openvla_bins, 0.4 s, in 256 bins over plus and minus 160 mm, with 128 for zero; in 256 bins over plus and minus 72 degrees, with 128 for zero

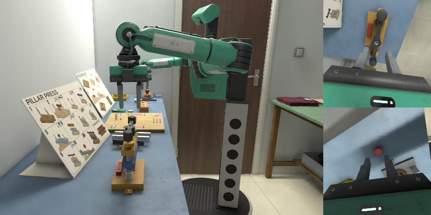R -147 -168 2135, -1 97 24, 97 7 -25, 33. L -99 -10 767, 0 97 24, 100 -1 4, 42. Base. Camera 431, 2 -97 -24

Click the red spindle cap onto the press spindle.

128 130 129 128 128 128 77 128 128 128 128 128 128 97 128 128 128
